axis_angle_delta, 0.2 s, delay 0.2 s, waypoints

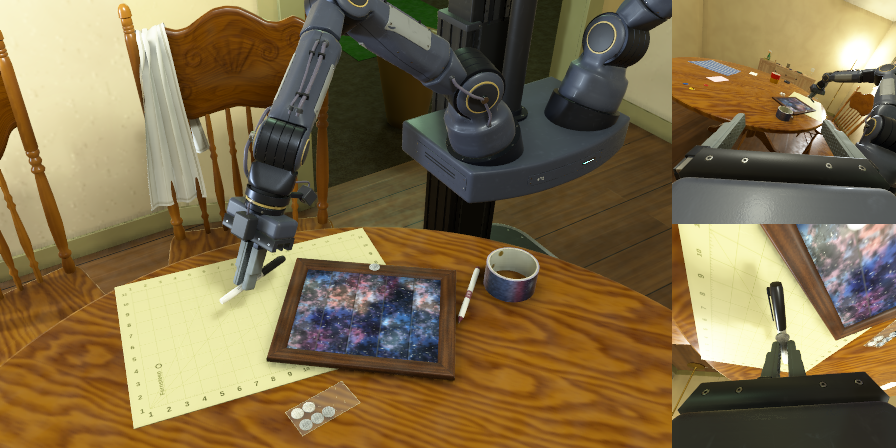R 250 -780 67, 16 -43 -89, 94 35 0, 9. L 425 46 209, 12 -99 -7, -96 -13 26, 110. Camera 1018 -1019 779, -70 37 -61, 48 88 -2

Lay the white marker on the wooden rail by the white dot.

right position: 0.9 7.8 1.7; rotation: 0.00 0.02 -1.00 17.8; gripper: 0.0
left position: 0.0 0.0 0.0
